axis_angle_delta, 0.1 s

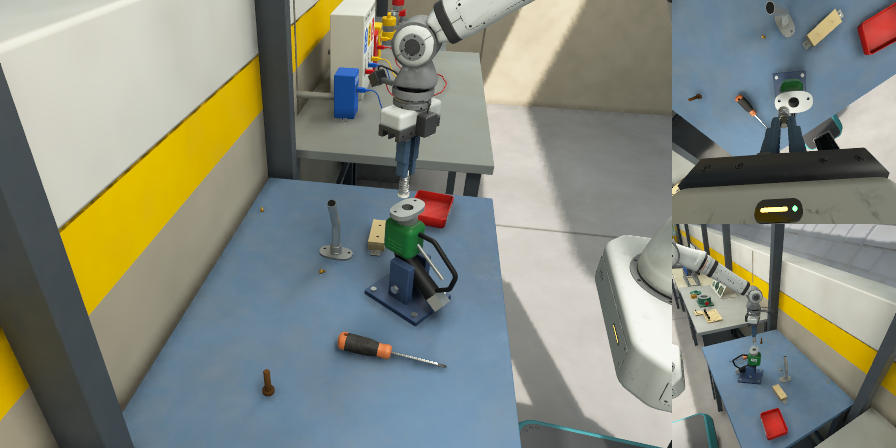R 546 -37 307, 1 1 -100, -51 -86 -1, 10. Base. Camera 448 816 744, 22 -81 -55, -97 -26 0

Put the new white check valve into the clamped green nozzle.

position: -0.7 -1.9 -1.6; rotation: -0.99 -0.07 -0.13 0.5; gripper: 0.8
base: 0.0 0.0 0.0
